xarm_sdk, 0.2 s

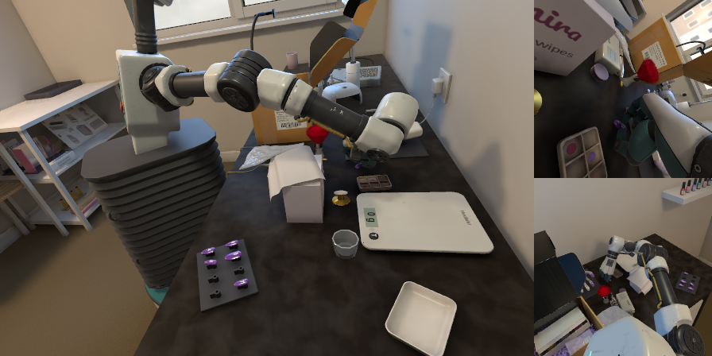R 470 -562 765, 30 9 -95, -14 99 5, 3, tips 18 34 106, 18 58 109, 6 45 63, -10 42 56, -22 42 51. Base. Camera -5 -1059 1195, 31 78 -55, 88 -46 -16
arm.set_servo_cartesian([469.6, -561.8, 765.4, 176.8, 18.3, -173.0])
arm.set_gripper_position(27)
arm.move_thumb(17.9, 33.7, 106.3)
arm.move_index(18.2, 58.4, 108.5)
arm.move_middle(6.5, 45.1, 62.8)
arm.move_ring(-9.9, 42.3, 56.1)
arm.move_little(-22.1, 41.8, 51.0)
base.move(0.0, 0.0, 0.0)

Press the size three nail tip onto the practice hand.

arm.set_servo_cartesian([470.2, -554.6, 788.9, 176.8, 17.6, -174.5])
arm.set_gripper_position(1)
arm.move_thumb(17.9, 40.0, 103.5)
arm.move_index(19.3, 51.2, 104.6)
arm.move_middle(6.5, 45.1, 62.7)
arm.move_ring(-10.0, 42.1, 56.4)
arm.move_little(-21.8, 41.8, 50.8)
